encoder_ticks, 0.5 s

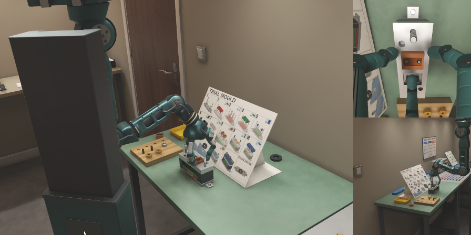R joints 47 -8 118 -21 -74 -154, 257 -257 91, -4 -4 -100, -27 96 -3, 54, tips 0 -33 152, 31 18 153, -32 18 153. Torso joints 831. Base. Camera -829 -498 746, 88 26 -39, 25 -97 -7
2584,1957,3392,1814,1211,291,54,0,-33,152,31,18,153,-32,18,153,831,0,0,2048

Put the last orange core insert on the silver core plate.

2486,1959,3501,1764,1120,363,50,0,-34,153,29,17,152,-29,17,152,831,0,0,2048
